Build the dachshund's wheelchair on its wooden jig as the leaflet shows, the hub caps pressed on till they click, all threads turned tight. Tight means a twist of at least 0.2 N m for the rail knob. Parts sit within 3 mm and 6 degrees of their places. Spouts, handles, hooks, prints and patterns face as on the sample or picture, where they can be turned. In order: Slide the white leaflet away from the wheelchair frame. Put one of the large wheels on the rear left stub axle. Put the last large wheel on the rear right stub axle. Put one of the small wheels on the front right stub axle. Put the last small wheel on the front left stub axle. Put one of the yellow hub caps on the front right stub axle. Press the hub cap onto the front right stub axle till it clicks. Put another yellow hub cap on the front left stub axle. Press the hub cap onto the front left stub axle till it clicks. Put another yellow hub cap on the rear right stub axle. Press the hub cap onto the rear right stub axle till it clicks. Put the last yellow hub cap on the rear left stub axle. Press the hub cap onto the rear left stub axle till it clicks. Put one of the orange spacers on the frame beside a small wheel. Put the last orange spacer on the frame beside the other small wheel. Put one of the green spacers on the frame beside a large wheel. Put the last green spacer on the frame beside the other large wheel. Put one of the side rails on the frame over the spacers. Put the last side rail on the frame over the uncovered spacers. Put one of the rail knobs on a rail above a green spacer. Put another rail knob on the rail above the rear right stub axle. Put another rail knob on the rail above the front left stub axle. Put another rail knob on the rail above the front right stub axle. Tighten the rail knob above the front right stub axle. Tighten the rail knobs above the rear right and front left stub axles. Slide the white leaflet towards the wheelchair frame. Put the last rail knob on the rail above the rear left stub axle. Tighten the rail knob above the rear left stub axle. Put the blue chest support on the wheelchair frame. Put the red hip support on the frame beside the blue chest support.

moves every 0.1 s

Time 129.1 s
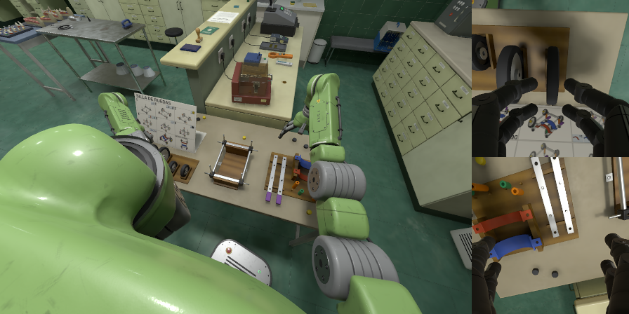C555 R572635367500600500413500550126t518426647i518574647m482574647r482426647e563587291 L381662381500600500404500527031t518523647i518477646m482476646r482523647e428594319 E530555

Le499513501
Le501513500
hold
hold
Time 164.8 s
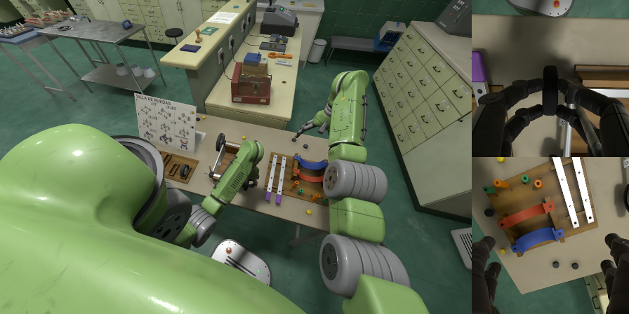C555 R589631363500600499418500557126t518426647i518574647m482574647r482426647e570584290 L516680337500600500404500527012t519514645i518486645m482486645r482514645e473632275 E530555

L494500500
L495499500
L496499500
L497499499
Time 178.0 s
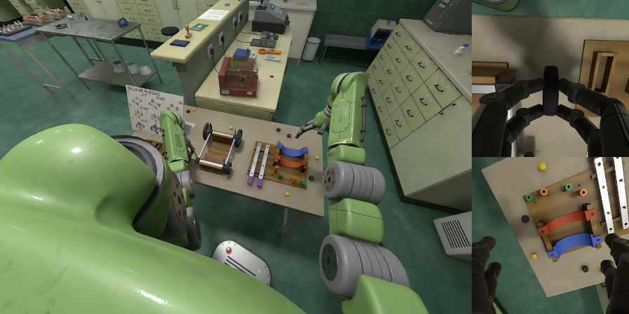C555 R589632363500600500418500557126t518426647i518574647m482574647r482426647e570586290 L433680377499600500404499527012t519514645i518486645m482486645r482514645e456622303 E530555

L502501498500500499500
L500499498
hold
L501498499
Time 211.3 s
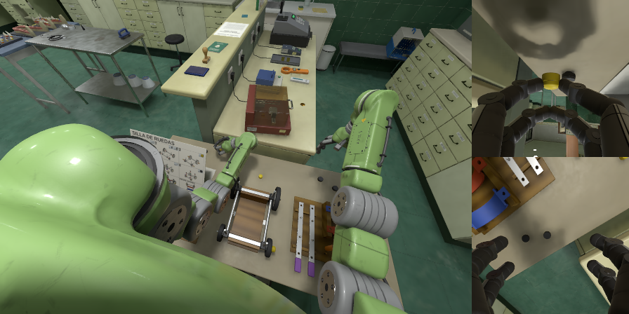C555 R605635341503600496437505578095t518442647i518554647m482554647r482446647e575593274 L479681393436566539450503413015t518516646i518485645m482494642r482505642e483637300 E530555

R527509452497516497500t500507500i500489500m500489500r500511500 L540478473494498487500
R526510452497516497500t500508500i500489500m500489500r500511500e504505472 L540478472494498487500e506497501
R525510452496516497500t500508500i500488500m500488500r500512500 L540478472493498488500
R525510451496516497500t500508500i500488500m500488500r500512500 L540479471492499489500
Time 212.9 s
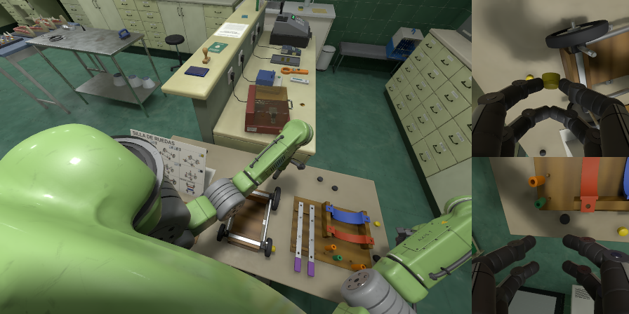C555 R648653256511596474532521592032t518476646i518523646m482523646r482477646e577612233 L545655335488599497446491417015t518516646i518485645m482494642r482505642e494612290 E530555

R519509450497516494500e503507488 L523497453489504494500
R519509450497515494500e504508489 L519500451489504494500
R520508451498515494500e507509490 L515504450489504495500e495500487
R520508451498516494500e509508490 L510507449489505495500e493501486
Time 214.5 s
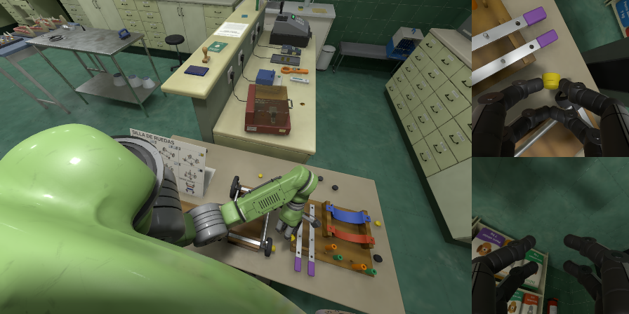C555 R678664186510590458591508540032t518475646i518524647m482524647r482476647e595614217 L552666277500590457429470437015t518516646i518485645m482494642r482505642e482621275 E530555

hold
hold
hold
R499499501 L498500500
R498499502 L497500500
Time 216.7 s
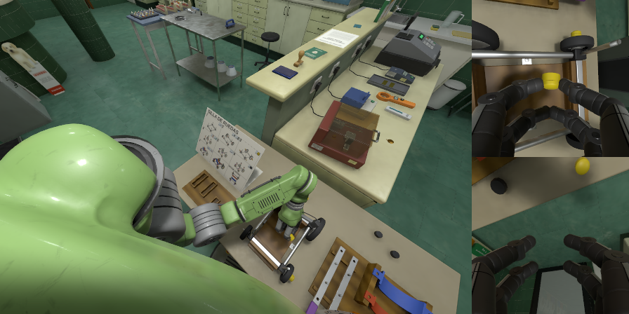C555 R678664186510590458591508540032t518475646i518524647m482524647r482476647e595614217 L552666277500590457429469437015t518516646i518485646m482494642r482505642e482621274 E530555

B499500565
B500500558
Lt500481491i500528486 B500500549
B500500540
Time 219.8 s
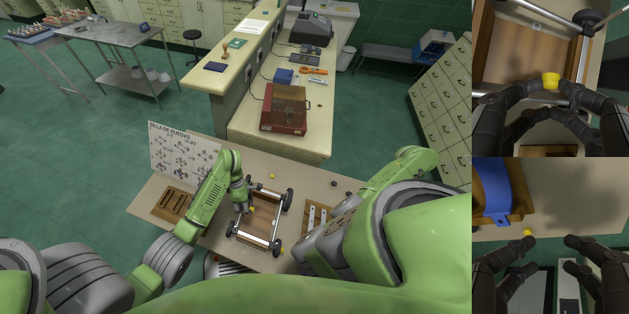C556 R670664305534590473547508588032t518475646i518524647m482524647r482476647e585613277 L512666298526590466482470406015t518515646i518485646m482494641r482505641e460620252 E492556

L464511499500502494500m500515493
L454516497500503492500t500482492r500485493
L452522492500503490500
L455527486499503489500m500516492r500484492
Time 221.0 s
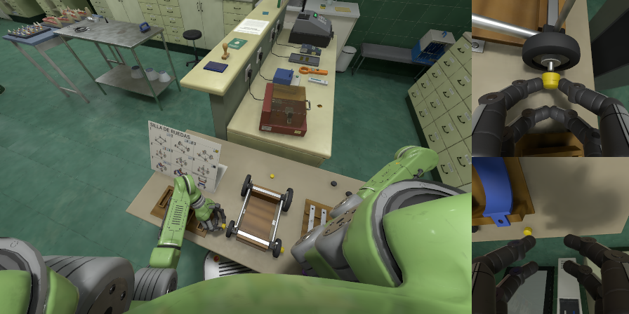C556 R670664305534590473547508588032t518475646i518524647m482524647r482476647e586613277 L484689285548578460467474409015t518515646i518485646m482494642r482505642e453625235 E492556

hold
L500499500
L500497500
L501497499500499500500
L503499498
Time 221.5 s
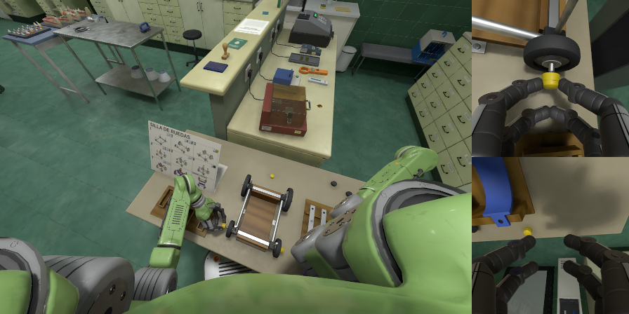C556 R670664305534590473547508588032t518475646i518524647m482524647r482476647e586613277 L485688286548578460467474409015t518515646i518485646m482494642r482505642e452625235 E492556

L504500497
L504499497
L505499497
L500500499500500500500
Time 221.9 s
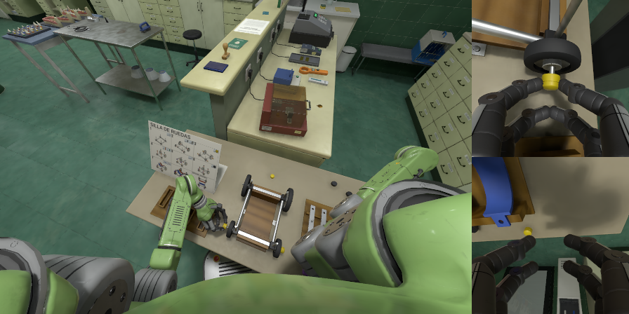C556 R670664305534590473547508588032t518475646i518524647m482524647r482476647e586613277 L486688285548578460468474409015t518515646i518485646m482494642r482505642e453626234 E492556

hold
hold
L500499499
hold
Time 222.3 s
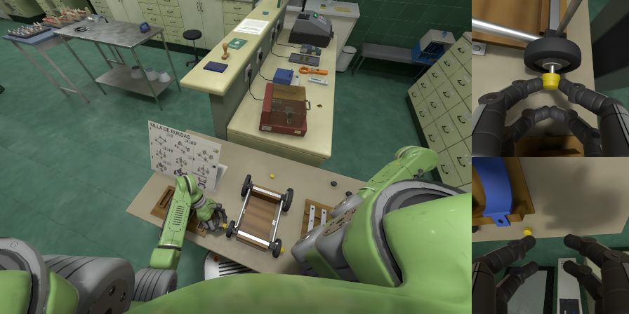C556 R670664305534590473547508588032t518475646i518524647m482524647r482476647e586613277 L485688285548579460468474409015t518515646i518485646m482494642r482505642e452626234 E492556

hold
hold
L500500498
L500500497
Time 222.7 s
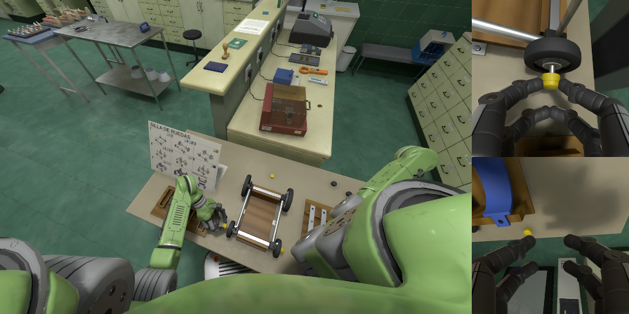C556 R670664305534590473547508588032t518475646i518524647m482524647r482476647e586613277 L486688285548578460468474409015t518515646i518485646m482494642r482505642e453626234 E492556

L500500497
L500501498
L501501499
L502500500
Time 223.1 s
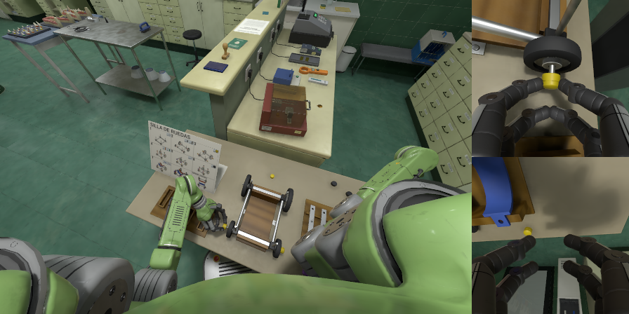C556 R670664305534590473547508588032t518475646i518524647m482524647r482476647e586613277 L486689285548578460468474409015t518515646i518485646m482494642r482505642e453626234 E492556

L502499500
L501498499
L501497498
L501497497i499529485m500517491r500483491
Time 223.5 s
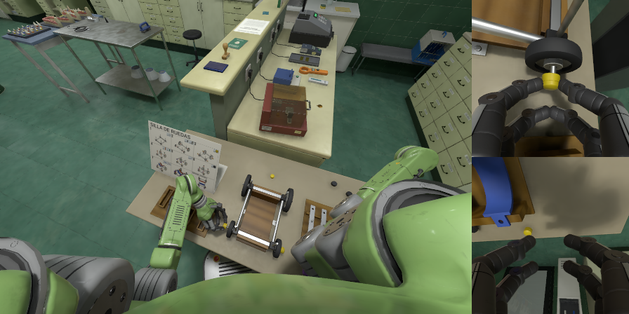C556 R670664305534590473547508588032t518475646i518524647m482524647r482476647e586613277 L486688286548579460468474409015t518515646i518485646m482494642r482505642e453626234 E492556

L501498496i499529485
L501500496i499529485
L500501498i499528485
L500501500i499529485
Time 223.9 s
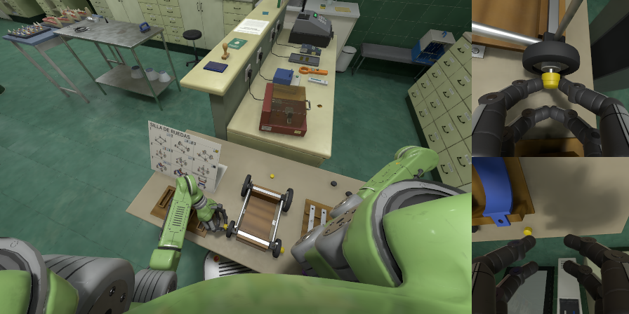C556 R670664305534590473547508588032t518475646i518524647m482524647r482476647e586613277 L486688285548578460468474409015t518515646i518485646m482494642r482505642e452626234 E492556

L501501500i499529485
L502500499i499528485
L503500498i499528485
L503500497i498528486
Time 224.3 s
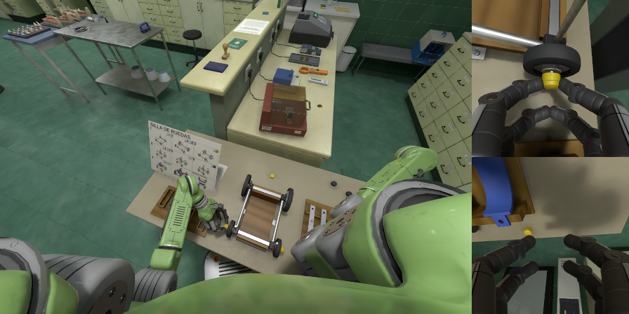C556 R670664305534590473547508588032t518475646i518524647m482524647r482476647e586613277 L487688285548578460468474409015t518516646i518485646m482494642r482505642e453626234 E492556

Li498528486
Li498528486
Li498528486
Li498528486
L500500499i498528486
Li498528486
Li498528486
Li498528486
Li498526487m500516492r500484492
Lt500491497i499513495m500508497r500492497
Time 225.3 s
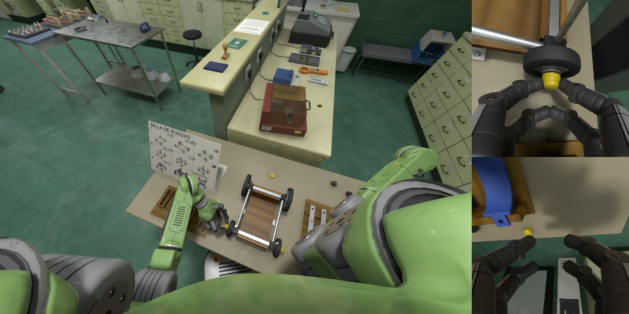C556 R670664305534590473547508588032t518475646i518524647m482524647r482476647e586613277 L488688285548578460468474409015t518516646i518485646m482494642r482505642e453626234 E492556

Lt500501500i500501500m500501500r500499500
Li500499500m500498500r500502500
Lt500501500i500499500m500498500r500502500
Lt500501499i500498499m500497499r500503499
Lt500503500i500497500m500497500r500503500
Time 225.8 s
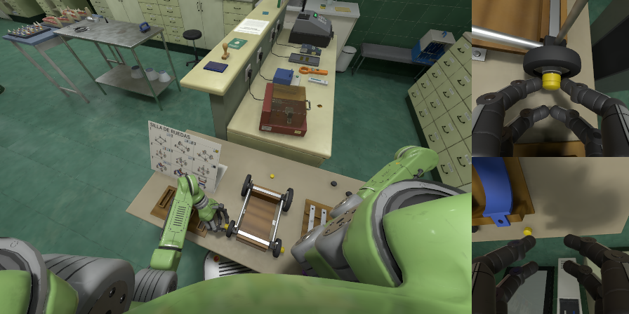C556 R670664305534590473547508588032t518475646i518524647m482524647r482476647e586613277 L488688285548578460468474409020t518519646i518483646m482491643r482508643e452626234 E492556

Li500497500
hold
L498500499t501500500m500494502r500507502
L496500499t501500500m500492503r500509503
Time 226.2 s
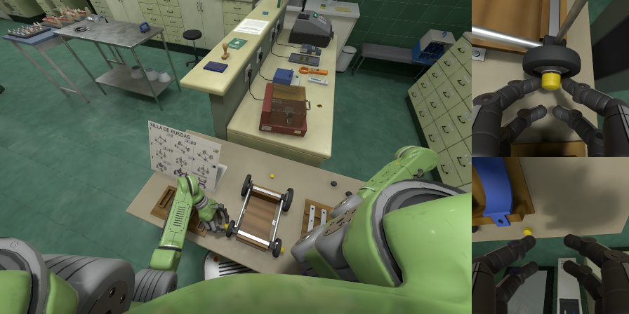C556 R670664305534590473547508588032t518475646i518524647m482524647r482476647e586613277 L487688285548578460468474409025t519521646i518480646m482487644r482513644e452626234 E492556

L495500500m500492503r500509503
L495500501m500495502r500504502
L494500502t499496500i500504500m500502501r500498501
L494500501m500503501
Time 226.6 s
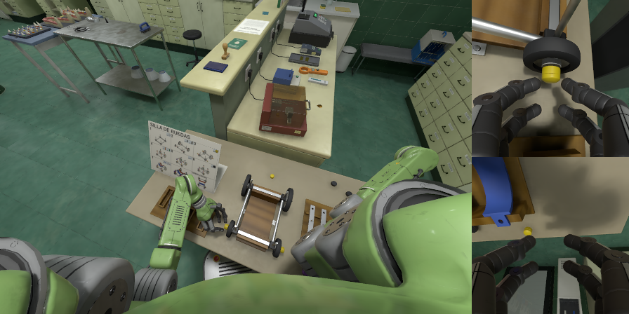C556 R670664305534590473547508588032t518475646i518524647m482524647r482476647e586613277 L485688286548578460468474409021t519519646i518482646m482482646r482517646e452626234 E492556

L494499501t500496500m500504500r500496500
L494499501t500496500i500504500m500505500r500496500
L495500501t500496500i500504501m500505500r500496500
Lt500496500m500504500r500496500
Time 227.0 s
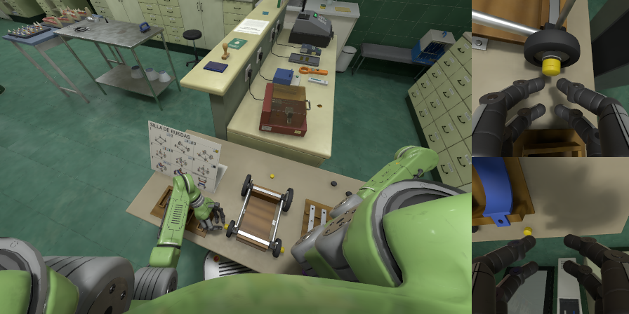C556 R670664305534590473547508588032t518475646i518524647m482524647r482476647e586613277 L483688286548578460468474409012t518514646i518486647m482488647r482513646e453625235 E492556

L501500498t500496500i500504500m500505500r500495500
L503499497t500496500i500505500m500505500r500495500
L504499497t500496500i500505500m500505500r500495500
L504500497t500496500i500505500m500505500r500495500
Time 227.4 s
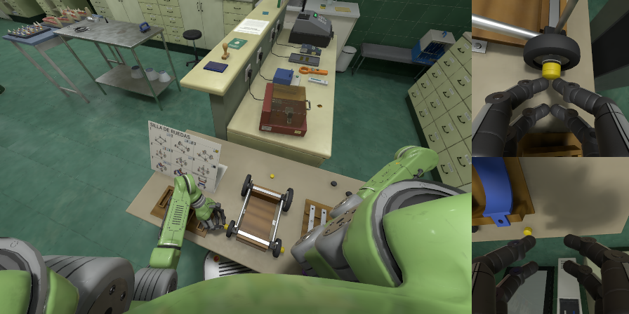C556 R670664305534590473547508588032t518475646i518524647m482524647r482476647e586613277 L485688286548579461468474409003t518509646i518490647m482493647r482508647e453626235 E492556

L505500497t500496500i500501500r500496500
L507500495t500495500
L508500495t500494497i500510495m500509495r500491495
L510500494i500510496
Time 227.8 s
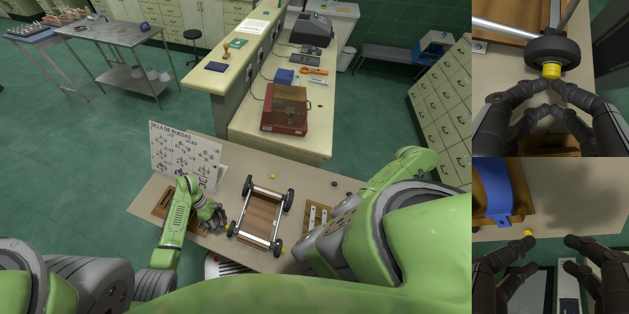C556 R670663305534590473547508588032t518475646i518524647m482524647r482476647e587613277 L487688285547579461468474409002t517508647i518490646m482494647r482506647e454626234 E492556

L512500493r500492496
L513499492t501494497
L515499491
L502499497500500499500
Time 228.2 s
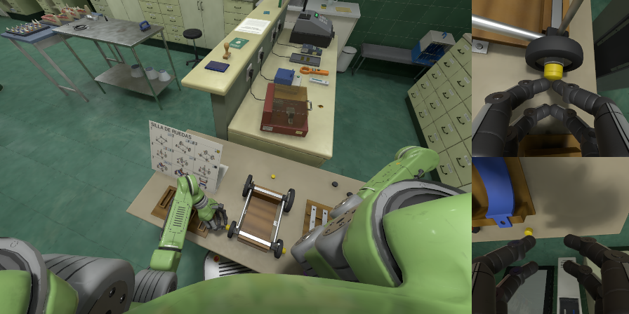C556 R671663304535590473547508588032t518475646i518524647m482524647r482476647e588613276 L488688285547579461468474409001t517509646i518491646m482494646r482506646e455626232 E492556

hold
hold
hold
L505500496499501499500
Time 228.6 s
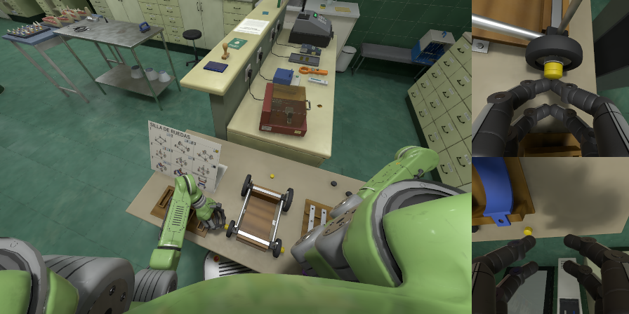C556 R670664305534590473547508588032t518475646i518524647m482524647r482476647e586613277 L485688286547579462468475409000t517506645i518494645m482494646r482506646e453626234 E492556

hold
L501500496499501499500
L495500498
L493500500
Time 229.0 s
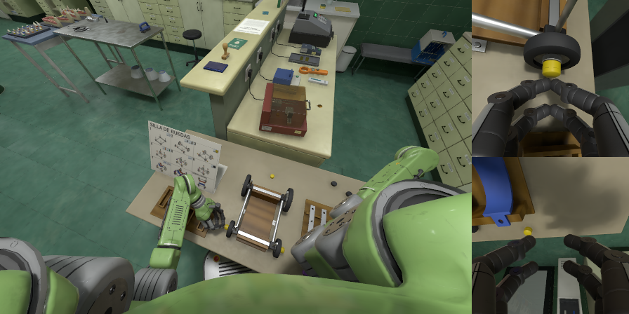C556 R670664305534590473547508588032t518475646i518524647m482524647r482476647e585613277 L484688286547579460467474409000t518506645i518494645m482494646r482506646e452626234 E492556

L495499501i500507497m500509496r500491496
Lt500495498i500509496m500510495r500490495
L497500500t500494498i500510496m500512495r500488495
Lt500493497i500511495m500513494r500487494
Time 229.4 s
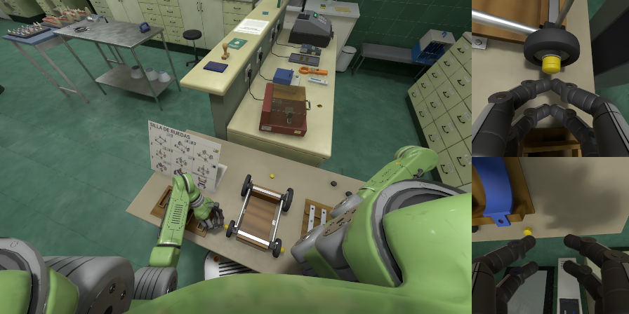C556 R670664305534590473547508588032t518475646i518524647m482524647r482476647e586613277 L483688286548579460467474409000t518506646i518494645m482494646r482506646e453626235 E492556

Li500512494m500514493r500486493
Lt501494497i500509496m500512495r500489495
R501503494500502499500 L497498500t501497498i500506497m500508496r500492496
R504508487500505498500 L492495502502500502500t500505500i500497500m500498499r500503499
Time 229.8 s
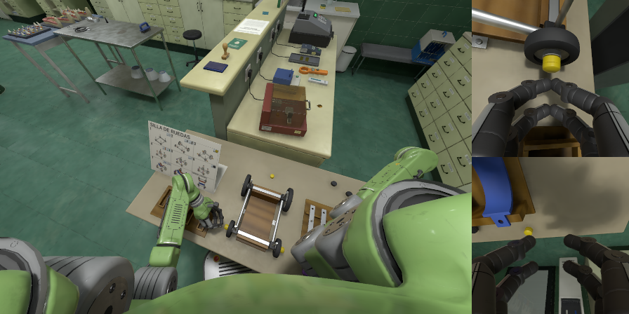C556 R670665303534590472549508587032t518475646i518524647m482524647r482476647e586614277 L482688287547579461467474409000t519507645i518494645m482494646r482506646e452625235 E492556

R508514477500508498500 L493488501504500505500t500514501i500486501m500486500r500514500
R511521468501512497500 L498480499507500508500t500516501i500482501m500482500r500518500
R514524463501514495500 L503474497509500510500m500485501r500515501
R515524461501515495500 L505470496510500512500i500493501r500508501
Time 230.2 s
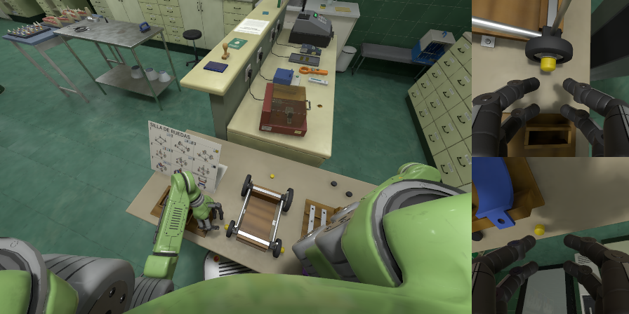C556 R676675290533588467565504576032t518475646i518524647m482524647r482476647e587618273 L481679287536589470470481406029t518523646i518478646m482478646r482522646e452622230 E492556

R514522463500514495500 L504470496510500512500t500501500
R512522467500512496500e503504496 L502474497509500510500r500500501e493498489
R508520476500509496500e506503495 L501479499507500508500t500499500m500501500r500499500e495501495
R504516487500505498500e502502498 L500486499504500505500e496501499
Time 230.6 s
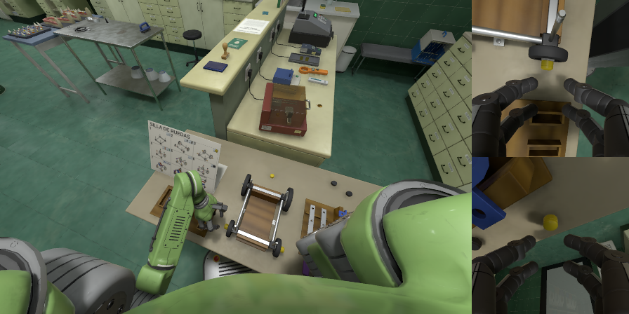C556 R681684277532587462577500564032t518475646i518524647m482524647r482476647e590620271 L482667287522596483473489404030t518523646i518477647m482477646r482523647e449620225 E492556

R502510495 L500492499502500503500
hold
hold
hold
hold
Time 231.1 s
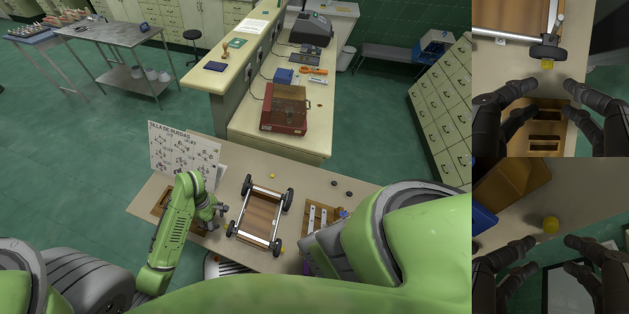C556 R681685277532587462577500564032t518475646i518524647m482524647r482476647e591620270 L482666287520596483473489404029t518522646i518477647m482478646r482523647e449620224 E492556

hold
R499500500
R498500500 L498500500
R498499500
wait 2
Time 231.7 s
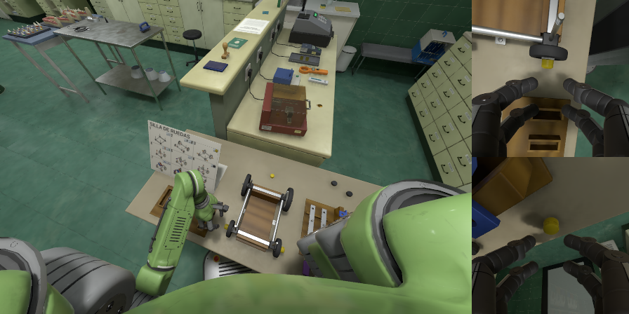C556 R681685277532587462577500564032t518475646i518524647m482524647r482476647e591620270 L482666287521596483473489404029t518522646i518477647m482478646r482523647e449620224 E492556

hold
R502509498
R504518497500501499500
R503517496
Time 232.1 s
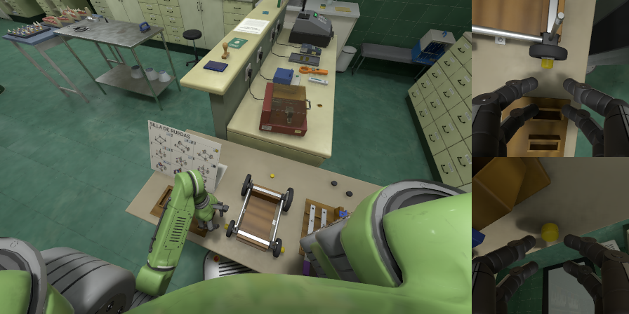C556 R683690276532586461577500563032t518475646i518524647m482524647r482476647e593621271 L482666287521596483473489404029t518522646i518477647m482478646r482523647e449620224 E492556

R502512497
R500506498
hold
hold
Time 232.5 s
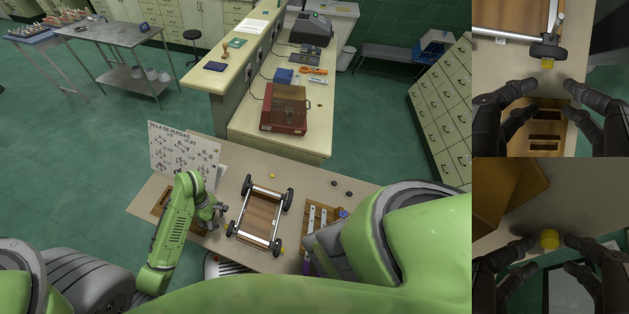C556 R683693276532586461577500563033t518475646i518524647m482524647r482476647e593622270 L482666287521596483473489404029t518522646i518477647m482478646r482523647e449620224 E492556

Rt500502500i500497500m500497500r500503500
Rt500508500i500492500m500492500r500508500
Rt500504500i500498500m500498500r500502500
Rt500506498i500491497m500491497r500509497
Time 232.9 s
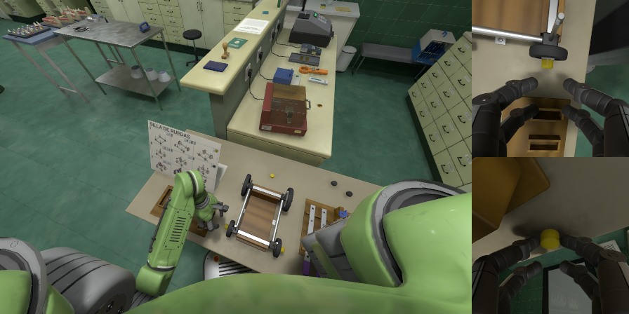C556 R683693276532586461577500563022t518481646i518519646m482519647r482481647e593622270 L482666287520596483473489404029t518522646i518477647m482478646r482523647e449620224 E492556

Rt500502500i500498500m500498500r500502500
Rt500504501i500496501m500496501r500504501
Rt500498501i500502501
Rt500502499i500495498m500497499r500503499
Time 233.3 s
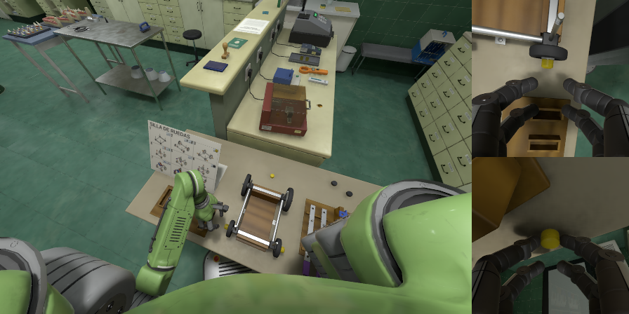C556 R683693276532586461577500563021t518481647i518519647m482515647r482485647e593622270 L482666287521596483473489404029t518522646i518477647m482478646r482523647e449620224 E492556

Rt500510495i500484493m500486494r500514494
Rt500518492i500474488m500477488r500523488
Rt500520491i500473487m500477488r500523488
Rt500521491i500473487
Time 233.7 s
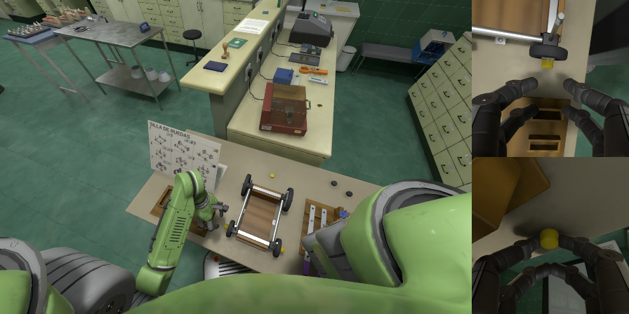C556 R683693276532586461577500563016t518484646i518516645m482505642r482495642e593622270 L482666287520596483473489404029t518522646i518477647m482478646r482523647e449620224 E492556

hold
Ri500473487
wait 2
R500490501
R499479504501500501500
